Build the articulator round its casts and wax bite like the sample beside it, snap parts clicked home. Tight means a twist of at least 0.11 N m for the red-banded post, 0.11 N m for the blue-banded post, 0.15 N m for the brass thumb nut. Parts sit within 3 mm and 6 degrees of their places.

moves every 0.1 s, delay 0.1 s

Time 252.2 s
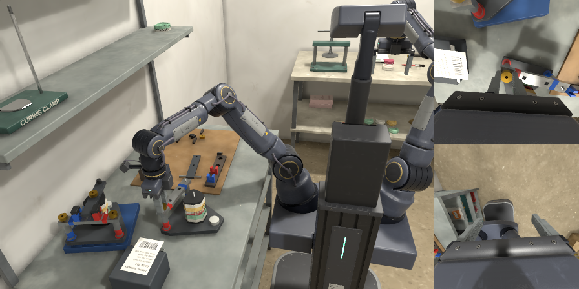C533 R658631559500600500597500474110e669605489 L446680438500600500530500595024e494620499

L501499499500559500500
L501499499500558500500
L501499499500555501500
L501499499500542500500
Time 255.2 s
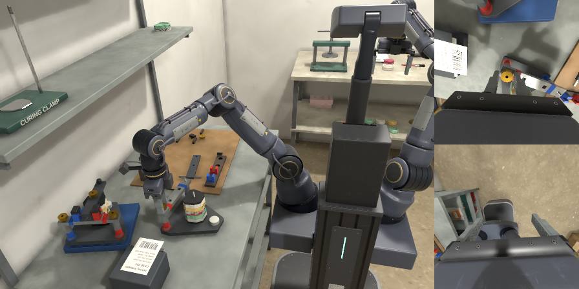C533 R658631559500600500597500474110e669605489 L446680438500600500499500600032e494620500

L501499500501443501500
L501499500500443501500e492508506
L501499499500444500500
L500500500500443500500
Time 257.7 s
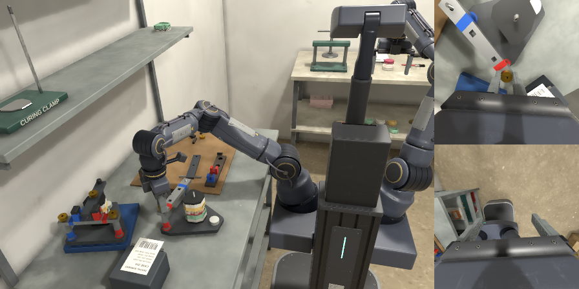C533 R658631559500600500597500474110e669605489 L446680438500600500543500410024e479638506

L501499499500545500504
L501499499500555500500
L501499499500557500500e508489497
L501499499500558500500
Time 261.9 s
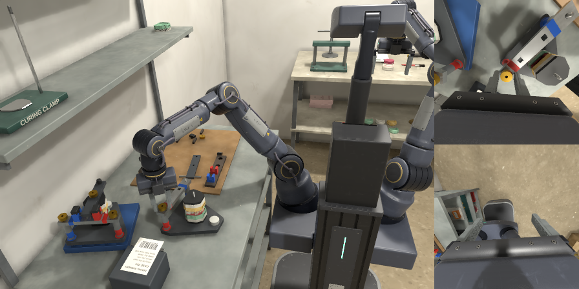C533 R658631559500600500597500474110e669605489 L446680438500600500593500536032e496618497

L501500500500443500500
L501499500500442500500
L501499499501443500500
L500500499500443501500
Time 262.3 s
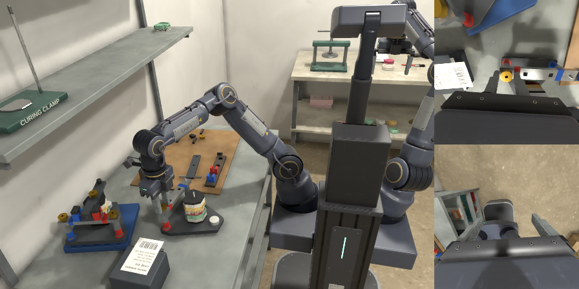C533 R658631559500600500597500474110e669605489 L446680438500600500533500594032e494620499

L500500500500443500500
L501499500500443500500
L501499499500442500500e492509506
L501500499501443500500
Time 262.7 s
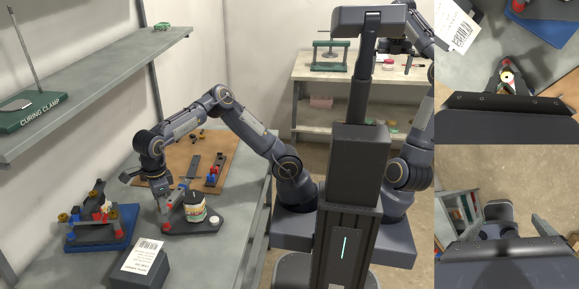C533 R658631559500600500597500474110e669605489 L446680438500600500451500587032e492622501

L500500500501443500500
L501499500500443500500
L501499500500444500500
L501500499500443500500e491510506
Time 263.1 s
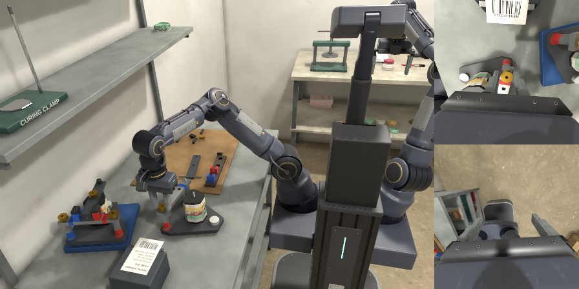C533 R658630559500600500597500474110e669605489 L446680438500600500402500519032e489626503

L501500499500443500500
L501500499500444500500
L501499500500442500500e491512504
L500499500500447500500
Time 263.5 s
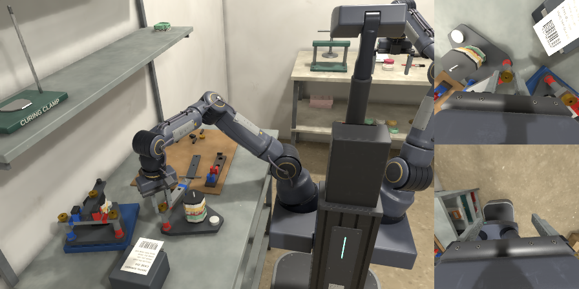C533 R658631559500600500597500474110e669605489 L446680438500600500421500439032e485630505

L500499500500467501500
L501499499500488501500
hold
hold
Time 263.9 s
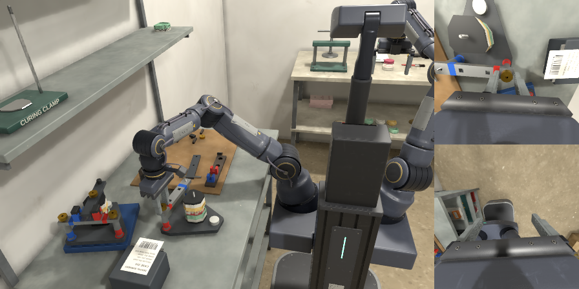C533 R658631559500600500597500474110e669605489 L446680438500600500461500408032e483633506

L501500499500501500486
hold
hold
hold
hold
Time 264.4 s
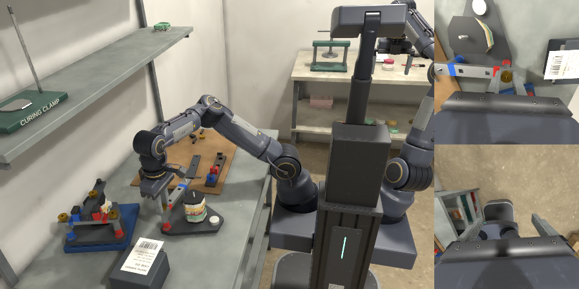C533 R658631559500600500597500474110e669605489 L446680438500600500461500408024e483633506

hold
L500499500500504500493
L500499500500524500504
L501499500500545500500e505493498
L501499500500555500500
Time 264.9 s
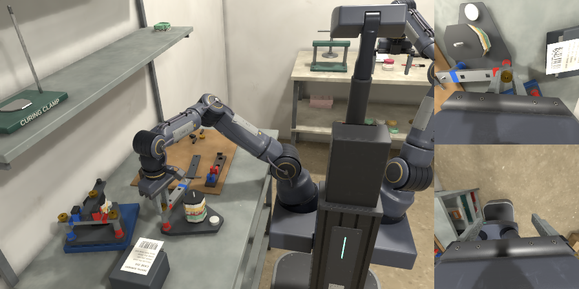C533 R658631559500600500597500474110e669605489 L446680438500600500440500420024e484631505

L501499500500557500500
L501499500500558500500
L501499500500558500500
L501499500500557500500e507492496
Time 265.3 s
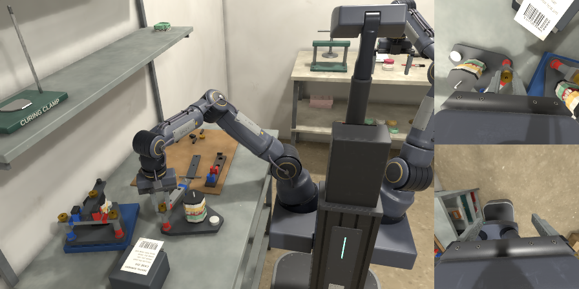C533 R658631559500600500597500474110e669605489 L446680438500600500400500493024e487627504

L501499500500557500500
L502499500500557500500
L502499500500558500500
L502499500500557500500
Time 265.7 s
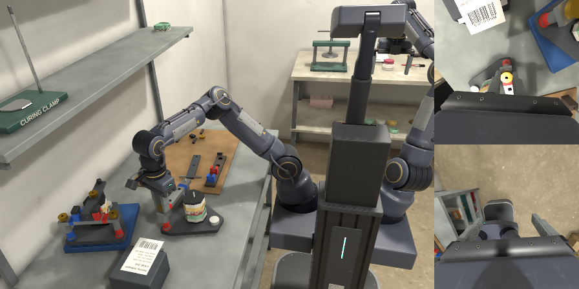C533 R658630559500600500597500474110e669605489 L446680438500600500429500571024e490624502

L502499500500557500500
L502499500500557500500
L502499499500558500500
L502499499500557500500
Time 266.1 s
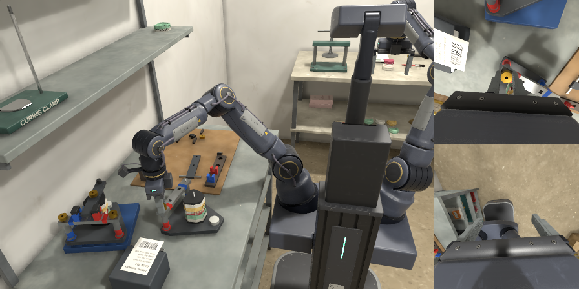C533 R658631559500600500597500474110e669605489 L446680438500600500506500600024e493620500

L502499499500558500500
L502499499500558500500
L502499499500557500500e503497498
L502499499500557500500
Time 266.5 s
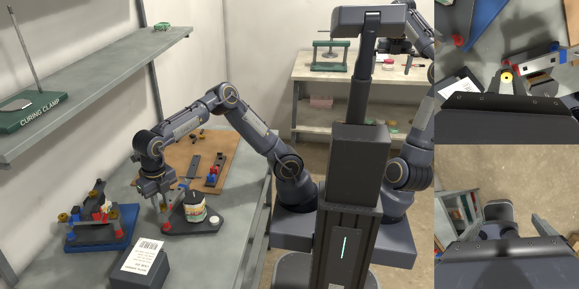C533 R658631559500600500597500474110e669605489 L446680438500600500580500561024e496618497

L502499498500558500500
L502499498500557500500
L501499498500553500500
L501499498500533500500
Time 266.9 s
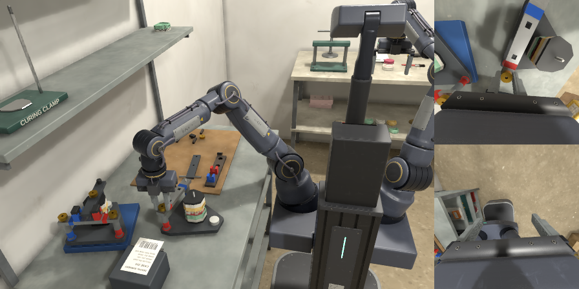C533 R658631559500600500597500474110e669605489 L446680438500600500598500479024e498617496

L501499498500512500500
L501499498500502500500
hold
L501499499
